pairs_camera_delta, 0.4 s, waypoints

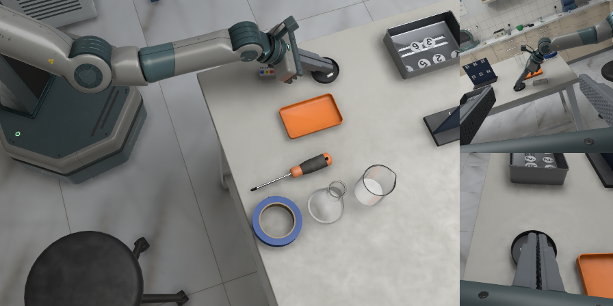R 239 -218 1230, 80 9 60, 15 93 -34, 3. L -54 -718 1164, 27 95 -15, -95 29 10, 128. Camera 1113, -1 -35 -94

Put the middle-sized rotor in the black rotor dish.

R: position x=+0 y=+0 z=+0 grip=+17 | L: position x=+0 y=+0 z=+0 rotation rx=+0.0 ry=+0.1 rz=+0.0
